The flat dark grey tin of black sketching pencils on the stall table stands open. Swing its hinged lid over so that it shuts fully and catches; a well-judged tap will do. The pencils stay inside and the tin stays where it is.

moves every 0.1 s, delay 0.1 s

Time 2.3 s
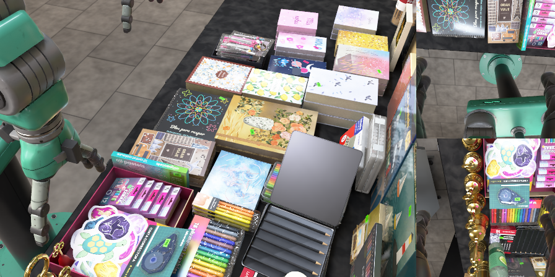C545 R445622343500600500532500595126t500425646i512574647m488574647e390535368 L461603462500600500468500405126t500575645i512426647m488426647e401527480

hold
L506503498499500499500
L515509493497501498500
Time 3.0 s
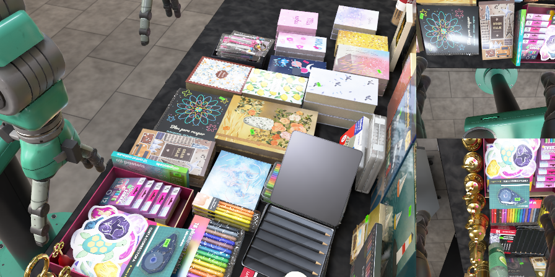C545 R445622343500600500532500595126t500425646i512574647m488574647e390535368 L474611456506599491465494407126t500575645i512426647m488426647e409531481

L545527480490504492500
L544528480490504492500
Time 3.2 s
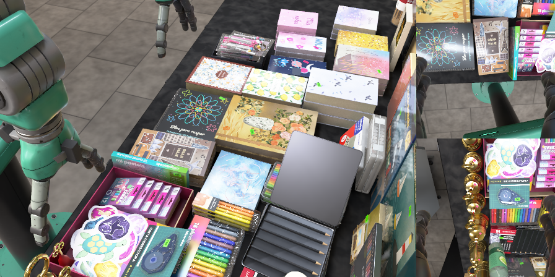C545 R445622343500600500532500595126t500425646i512574647m488574647e390535368 L483617451509598485462489408126t500575645i512426647m488426647e416535481

L545529479490504492500
L545528479490504492500
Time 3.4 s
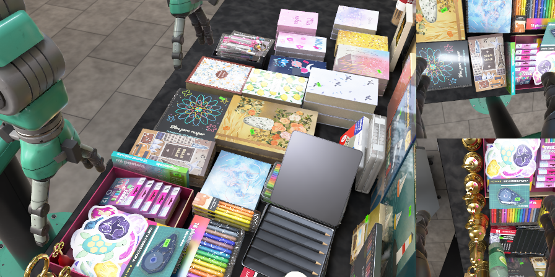C545 R445622343500600500532500595126t500425646i512574647m488574647e390535368 L492623447513597478459485410126t500575645i512426647m488426647e423539482

L544528480490504492500
L545529479490503492500
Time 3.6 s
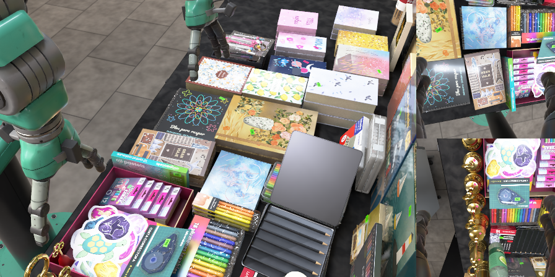C545 R445622343500600500532500595126t500425646i512574647m488574647e390535368 L502629442517594470455481413126t500575645i512426647m488426647e430544483

L544528480490503492500
L545529479490504492500
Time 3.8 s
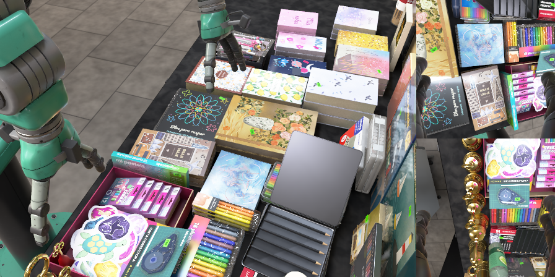C545 R445622343500600500532500595126t500425646i512574647m488574647e390535368 L511634438521591464452477415126t500575645i512426647m488426647e438551483

L544528480490504492500
L544528481491503492500
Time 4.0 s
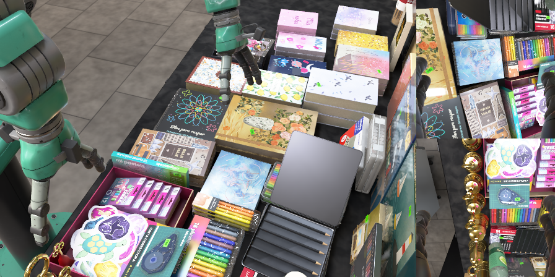C545 R445622343500600500532500595126t500425646i512574647m488574647e390535368 L521640434524587457448474419126t500575645i512426647m488426647e445558483

L536524484492502494500
L526518488494502495500
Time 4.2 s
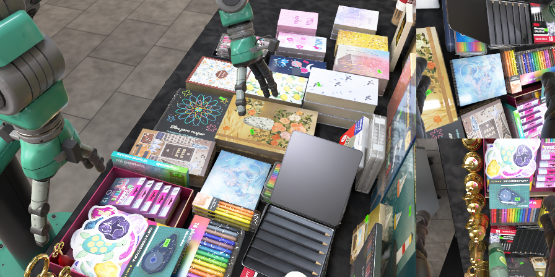C545 R445622343500600500532500595126t500425646i512574647m488574647e390535368 L530646430526583451445471422126t500575645i512426647m488426647e453566483

L516509493496501496500
L506504496
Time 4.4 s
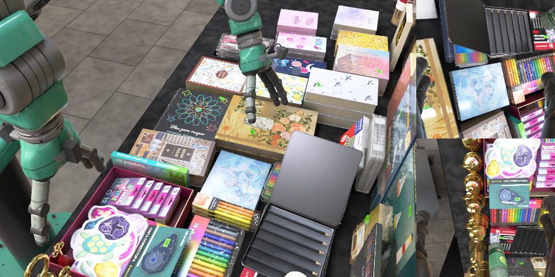C545 R445622343500600500532500595126t500425646i512574647m488574647e390535368 L535649428528580447443470424126t500575645i512426647m488426647e457572482

hold
hold
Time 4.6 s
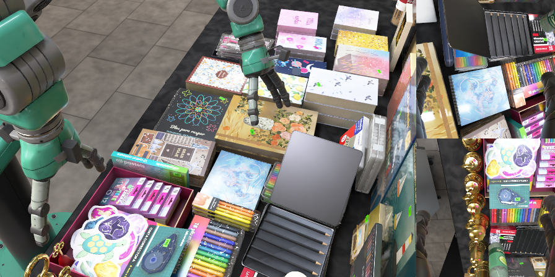C545 R445622343500600500532500595126t500425646i512574647m488574647e390535368 L535649427529580447443470424126t500575645i512426647m488426647e458574482

L501502500499500500500
L506509496496500499500
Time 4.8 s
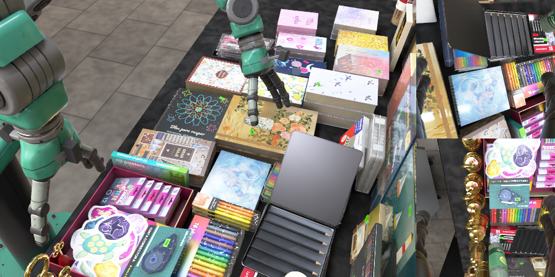C545 R445622343500600500532500595126t500425646i512574647m488574647e390535368 L535649427529580447443470424126t500575645i512426647m488426647e458574482

L512518492492499499500
L519527487488499498500
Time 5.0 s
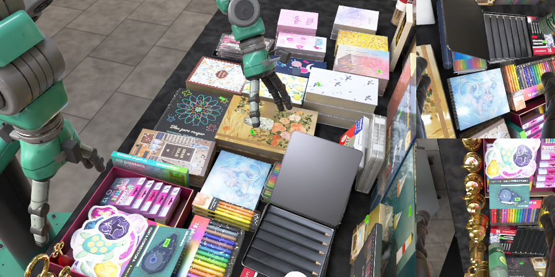C545 R445622343500600500532500595126t500425646i512574647m488574647e390535368 L537651426529577444442467425126t500575645i512426647m488426647e459575482

L523532485485499497500
L523530485485499497500
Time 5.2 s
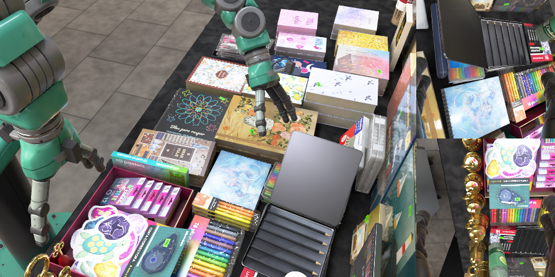C545 R445622343500600500532500595126t500425646i512574647m488574647e390535368 L541658423530571437443461428126t500575645i512426647m488426647e462583482

L519525486487499497500
L509508484491499497500
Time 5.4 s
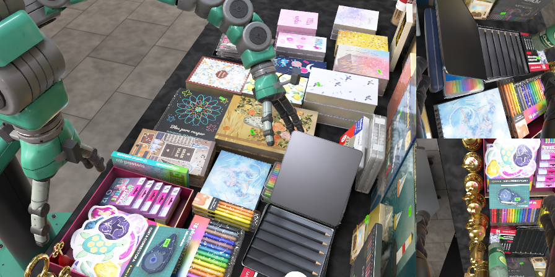C545 R445622343500600500532500595126t500425646i512574647m488574647e390535368 L546664419532564430442454432126t500575645i512426647m488426647e466594481

L500492482495499498500
L490477475499499499500
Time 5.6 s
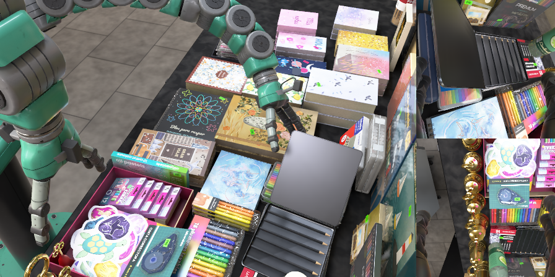C545 R445622343500600500532500595126t500425646i512574647m488574647e390535368 L547665416533559427442452435126t500575645i512426647m488426647e467600480

L484470469502500499500
L480471462505501498500
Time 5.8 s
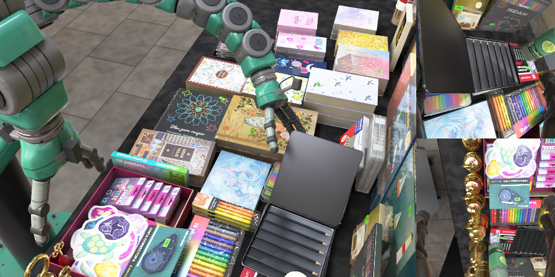C545 R445622343500600500532500595126t500425646i512574647m488574647e390535368 L545659410534559427442452434126t500575645i512426647m488426647e465597478

L478477457508501498500
L477484453509501498500
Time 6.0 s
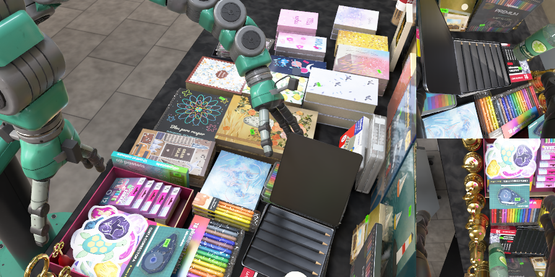C545 R445622343500600500532500595126t500425646i512574647m488574647e390535368 L541653402534562429441456433126t500575645i512426647m488426647e462589474

L476492452509501498500
L478499454509501498500
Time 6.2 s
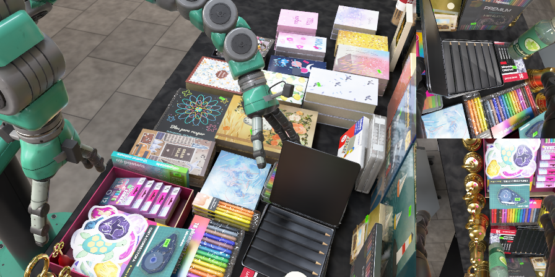C545 R445622343500600500532500595126t500425646i512574647m488574647e390535368 L536651392535566433439461430126t500575645i512426646m488426647e459583466

L481505456509502498500
L492516466511501497500
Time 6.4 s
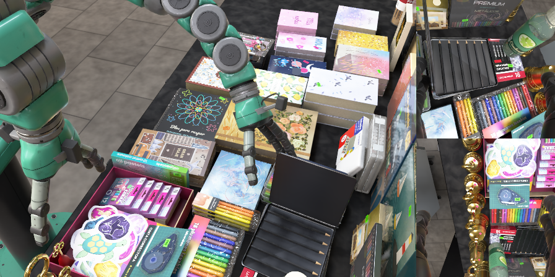C545 R445622343500600500532500595126t500425646i512574647m488574647e390535368 L531651382535570438438467428126t500575645i512426647m488426647e456580457

L502526476514501496500
L510534485517500496500
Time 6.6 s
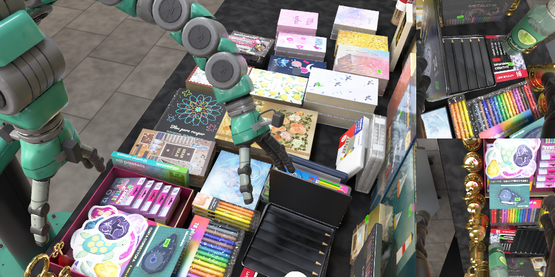C545 R445622343500600500532500595126t500425646i512574647m488574647e390535368 L530655376536574444437475426126t500575645i512426647m488426647e454580448

L514536489518500496500
L516537492517500495500
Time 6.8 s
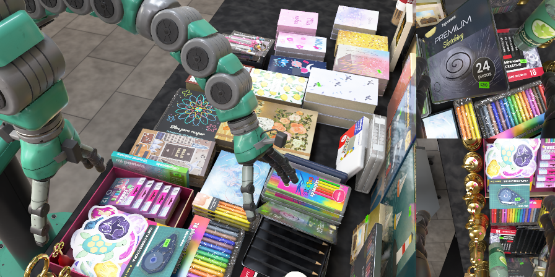C545 R445622343500600500532500595126t500425646i512574647m488574647e390535369 L533662373538580454436487424126t500575645i512426647m488426647e455585439

L517537493517501495500
L515537493516501495500
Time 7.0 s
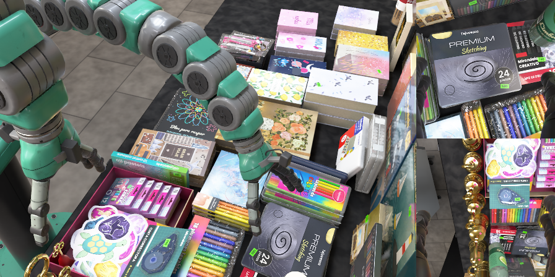C545 R445622343500600500532500595126t500425646i512574647m488574647e390535368 L536670372541584464436498423126t500575645i512426647m488426647e457593432

L515533492515500495500e504545467
L512534495512500496500e501543470
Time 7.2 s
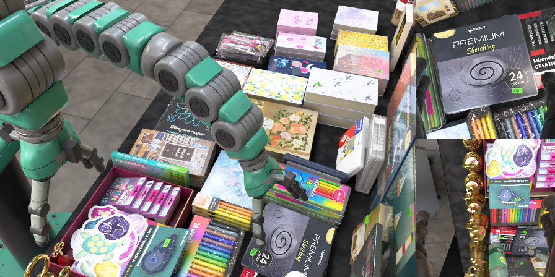C545 R445622343500600500532500595126t500425646i512574647m488574647e390535368 L540678370543586474435509424126t500575645i512426647m488426647e459602426

L508533497509500497500
R500500500 L505528500505500498500
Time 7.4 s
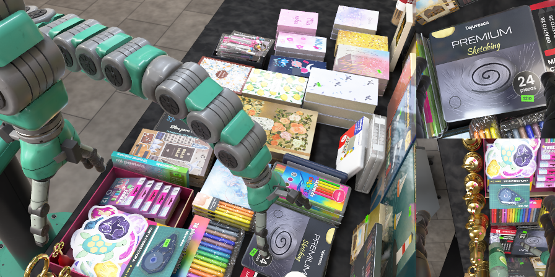C545 R445622343500600500532500595126t500425646i512574647m488574647e390535368 L542686370545587481435517426126t500575645i512426647m488426647e459612420

L501522498
R500500500 L500516499
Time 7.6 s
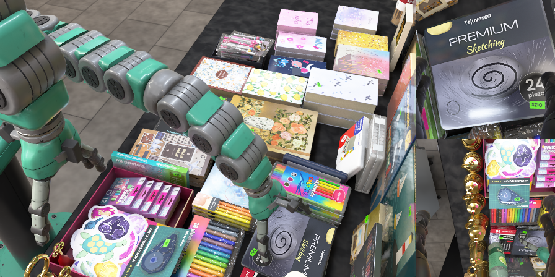C545 R445622343500600500531500595126t500425646i512574647m488574647e390535369 L543691370545588484435520426126t500575645i512426647m488426647e460618417

L500513500
R500500500 L499512501
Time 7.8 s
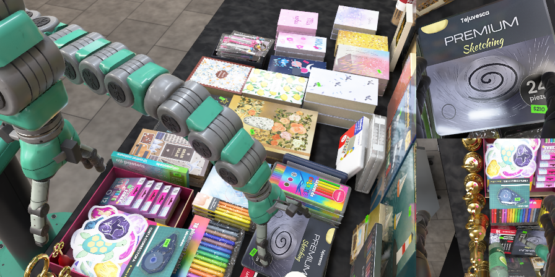C545 R445622343500600500532500595126t500425646i512574647m488574647e390535368 L543693369546587483435519426126t500576645i512426647m488426647e460620417

L499511500
Lt500498501
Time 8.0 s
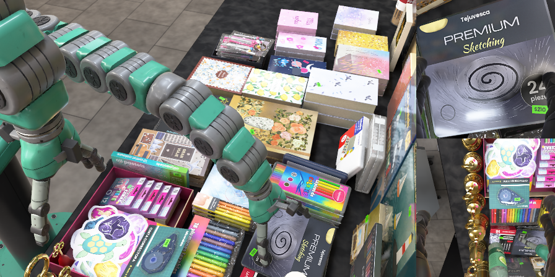C545 R445622343500600500532500595126t500425646i512574647m488574647e390535368 L543694370545587481435517426126t500576645i512426647m488426647e461620418

R501500500
hold
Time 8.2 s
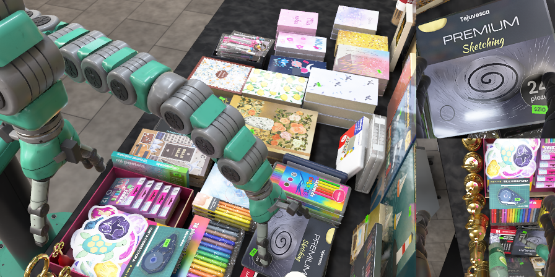C545 R445622343500600500532500595126t500425646i512574647m488574647e390535368 L543694370544588480435516426126t500576645i512426647m488426647e461620419

L498503500t500498501
R500500500 L498494500
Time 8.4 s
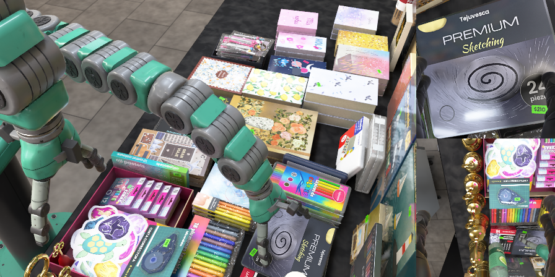C545 R445622343500600500532500595126t500425646i512574647m488574647e390535368 L543694369544588480435516426126t500576645i512426647m488426647e461620419

L496480501t500498501
L494464504t500499500
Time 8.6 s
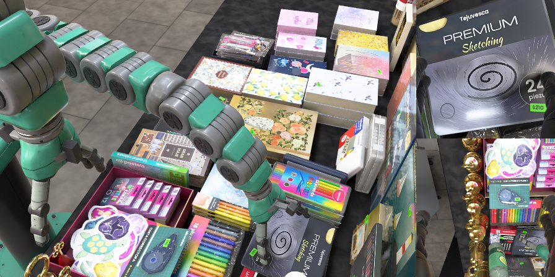C545 R445622343500600500532500595126t500425646i512574647m488574647e390535368 L542692369545588482435518426126t500574646i512426647m488426647e461620418

R500500500 L489457507t500501500
L483457510
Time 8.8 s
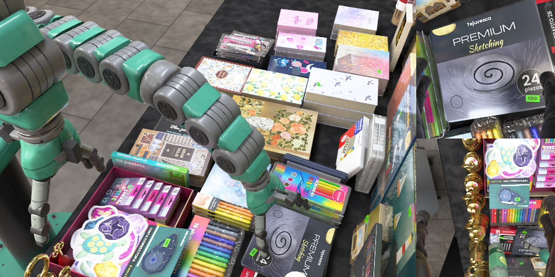C545 R445622343500600500532500595126t500425646i512574647m488574647e390535368 L541684371546587483436519426126t500574646i512426647m488426647e459613418

L478458513
L477460515
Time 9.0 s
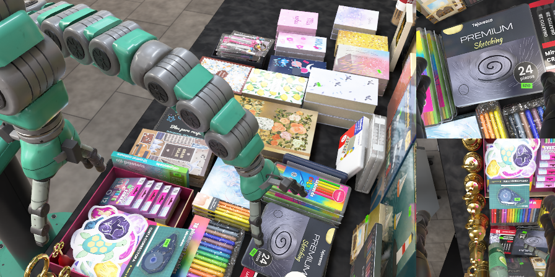C545 R445622343500600500532500595126t500425646i512574647m488574647e390535368 L537675373546587483436520426126t500575646i512426647m488426647e455603420

L477462515
L478464514
